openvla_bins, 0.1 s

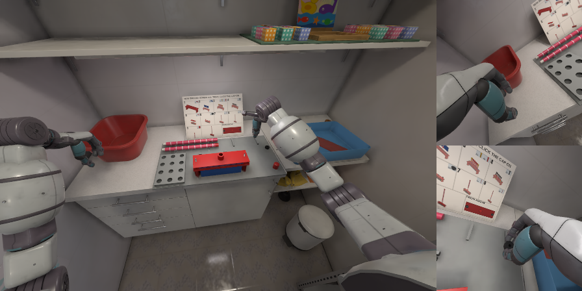R 221 -76 868, 0 74 67, 23 -65 72, 19, tips 21 37 153, 30 77 154, 5 77 154. L -535 52 628, 0 75 66, 13 66 -74, 43, tips 21 -26 153, 30 -89 155, 6 -90 154. Base. Head -8 42. Camera 1552, 0 -74 -67

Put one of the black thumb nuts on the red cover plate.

111 133 121 128 124 125 9 128 128 128 128 128 128 128 128 128 128 128 128 128 128 128 92 128 128 128 128 128 128 128 128 128 128 128 128 128 128
